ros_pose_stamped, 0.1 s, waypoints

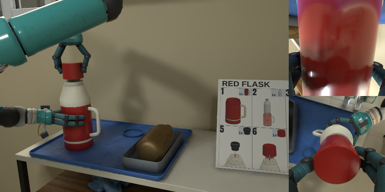R 450 -162 306, 0 1 -100, -30 95 1, 65, tips 0 -42 145, 12 40 146, -12 39 146. L 452 -162 126, 72 -68 -14, 69 73 1, 104, tips 0 61 146, 12 -61 147, -12 -60 147. Base. Camera -357 -782 431, 90 38 -23, 38 -92 -3
right_pose: {position: {x: 0.4496, y: -0.1616, z: 0.3064}, orientation: {x: -0.151, y: 0.988, z: 0.005, w: 0.001}}
right_gripper: {position: 0.0645}
right_thumb: {thumb_x: 0.0000, thumb_y: -0.0425, thumb_z: 0.1449}
right_index: {index_x: 0.0115, index_y: 0.0395, index_z: 0.1464}
right_middle: {middle_x: -0.0115, middle_y: 0.0388, middle_z: 0.1463}
left_pose: {position: {x: 0.4517, y: -0.1620, z: 0.1256}, orientation: {x: 0.283, y: 0.699, z: -0.239, w: 0.612}}
left_gripper: {position: 0.1037}
left_thumb: {thumb_x: 0.0000, thumb_y: 0.0607, thumb_z: 0.1456}
left_index: {index_x: 0.0115, index_y: -0.0606, index_z: 0.1466}
left_middle: {middle_x: -0.0115, middle_y: -0.0595, middle_z: 0.1469}
base: {forward: 0.0000, left: 0.0000, turn_left: 0.000}

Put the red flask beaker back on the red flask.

right_pose: {position: {x: 0.4497, y: -0.1609, z: 0.3065}, orientation: {x: -0.151, y: 0.988, z: 0.005, w: 0.000}}
right_gripper: {position: 0.0505}
right_thumb: {thumb_x: 0.0000, thumb_y: -0.0023, thumb_z: 0.1322}
right_index: {index_x: 0.0115, index_y: 0.0066, index_z: 0.1375}
right_middle: {middle_x: -0.0115, middle_y: 0.0060, middle_z: 0.1374}
left_pose: {position: {x: 0.4512, y: -0.1618, z: 0.1253}, orientation: {x: 0.286, y: 0.701, z: -0.237, w: 0.609}}
left_gripper: {position: 0.0895}
left_thumb: {thumb_x: 0.0000, thumb_y: 0.0174, thumb_z: 0.1423}
left_index: {index_x: 0.0115, index_y: -0.0247, index_z: 0.1460}
left_middle: {middle_x: -0.0115, middle_y: -0.0237, middle_z: 0.1460}
base: {forward: 0.0004, left: 0.0001, turn_left: 0.000}
